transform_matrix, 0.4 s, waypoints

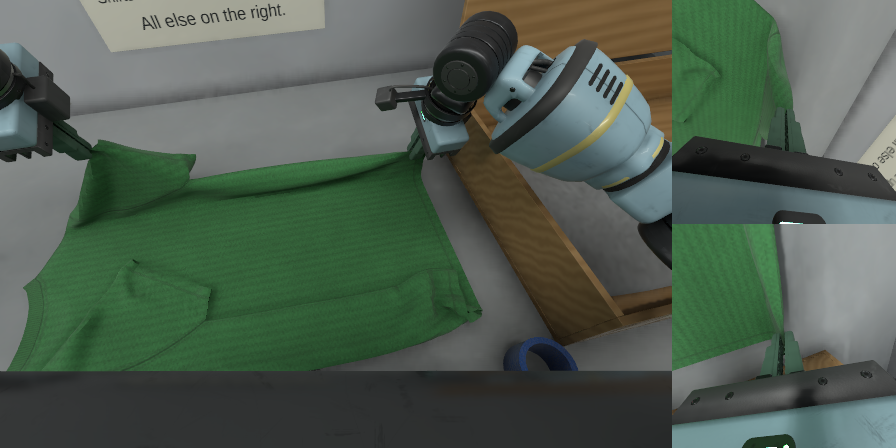R 602 -142 80, 29 7 -95, 93 22 30, 5. L 509 353 172, 29 7 -95, 93 22 30, 2. Base. Head 0 57. Camera 192 0 472, 54 0 -84, 0 -100 0
right matrix: -0.229 0.928 0.293 0.602 0.973 0.218 0.072 -0.142 0.003 0.301 -0.954 0.080; gripper: 0.005
left matrix: -0.230 0.929 0.290 0.509 0.973 0.220 0.068 0.353 0.000 0.298 -0.955 0.172; gripper: 0.002
base: 0.000 0.000 0.000
head: -0.001 0.999

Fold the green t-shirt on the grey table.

right matrix: -0.229 0.912 0.342 0.592 0.974 0.213 0.082 -0.144 0.002 0.351 -0.936 0.083; gripper: 0.007
left matrix: -0.222 0.915 0.338 0.482 0.975 0.207 0.079 0.346 0.003 0.347 -0.938 0.175; gripper: 0.000
